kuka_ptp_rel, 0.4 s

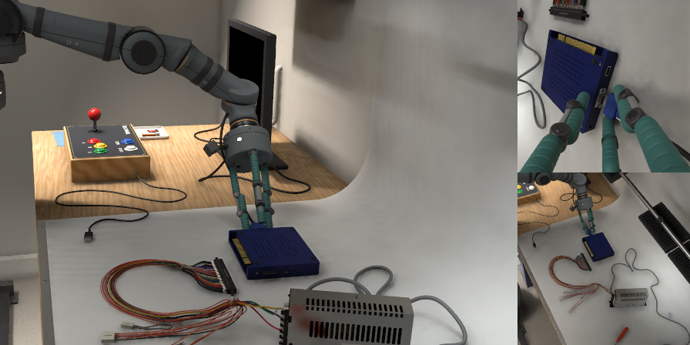R joints -51 38 94 30 -72 78 -56, 690 33 29, 16 -68 -72, -92 16 -36, 39. Torso joints 824. Base. Camera 653 -1263 563, 2 95 -31, 100 -1 4

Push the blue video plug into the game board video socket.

PTP_REL {A1 0.75, A2 1.06, A3 0.82, A4 -1.27, A5 0.00, A6 -1.08, A7 -1.07}
GRIP(35.6)
SET_torso({t1 2.3})
